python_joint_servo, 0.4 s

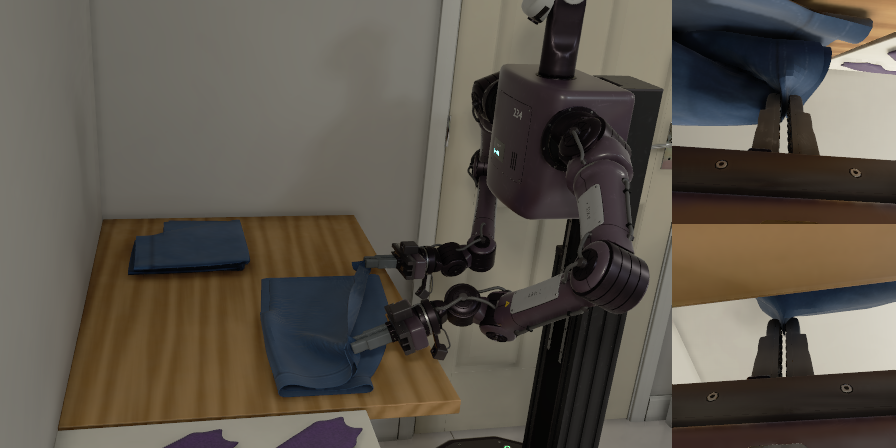R joints -22 38 -59 108 65 15 23, 367 -153 57, 100 8 4, -8 100 0, 3. L joints 40 64 -105 117 61 -38 50, 485 235 73, 94 0 -35, 0 100 0, 6. Torso joints 738. Base. Camera 811 1460 813, -20 -91 -37, -98 19 6
right.servo_j([-0.384, 0.668, -1.027, 1.877, 1.136, 0.267, 0.398])
right.gripper.move(0.003)
left.servo_j([0.693, 1.111, -1.835, 2.043, 1.066, -0.670, 0.880])
left.gripper.move(0.006)
torso.move(0.738)
base.move(0.000, 0.000, 0.000)

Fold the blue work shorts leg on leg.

right.servo_j([-0.384, 0.591, -1.019, 1.736, 1.191, 0.401, 0.464])
left.servo_j([0.686, 1.124, -1.835, 2.059, 1.034, -0.693, 0.900])
left.gripper.move(0.007)
